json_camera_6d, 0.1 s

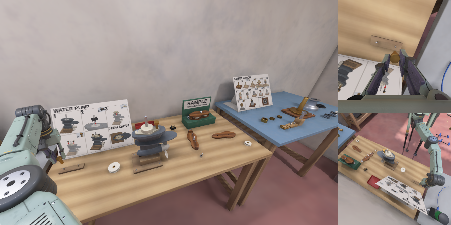R -555 222 624, 0 87 49, -85 26 -47, 24. Base. Head -14 29. Camera 1374, 0 -87 -49
{"arm": {"position": [-0.555, 0.222, 0.624], "rotation": [0.534, 0.413, -0.737, -0.845, 0.263, -0.465], "gripper": 0.024}, "base": [0.000, 0.000, 0.000], "head": [-0.246, 0.512]}

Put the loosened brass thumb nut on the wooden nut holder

{"arm": {"position": [-0.552, 0.233, 0.623], "rotation": [0.535, 0.413, -0.737, -0.845, 0.263, -0.466], "gripper": 0.000}, "base": [0.000, 0.000, 0.000], "head": [-0.246, 0.512]}
